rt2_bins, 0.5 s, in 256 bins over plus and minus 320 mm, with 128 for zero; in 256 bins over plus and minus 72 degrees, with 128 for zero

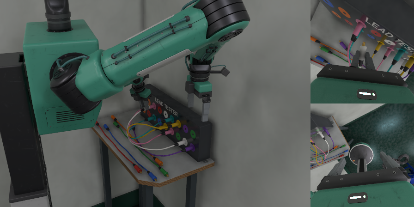R 489 -108 1220, 0 0 -100, 0 -100 0, 110. L 463 478 974, 28 17 -94, 55 -84 2, 18. Base. Camera 21 -1059 1738, 28 86 -42, 95 -31 0

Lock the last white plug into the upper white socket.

0 128 128 128 128 128 128 0 147 107 118 129 130 96 254 128 128 128
